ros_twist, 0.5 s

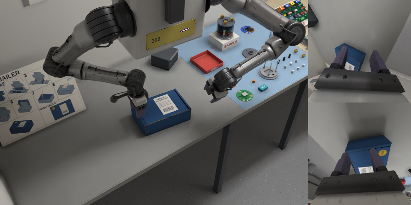R 2 -114 957, -1 0 -100, -100 7 1, 54. L 88 224 962, -47 3 -88, 88 -6 -47, 60. Base. Camera 1056 -610 2151, -62 34 -70, 50 87 -2

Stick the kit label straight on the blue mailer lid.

right_twist: {linear: {x: -0.022, y: -0.168, z: 0.001}, angular: {x: 0.00, y: -0.02, z: 0.00}}
right_gripper: {position: 0.060}
left_twist: {linear: {x: 0.000, y: 0.000, z: 0.000}, angular: {x: 0.00, y: 0.00, z: 0.00}}
left_gripper: {position: 0.060}
cmd_vel: {linear: {x: 0.000, y: 0.000}, angular: {z: 0.000}}
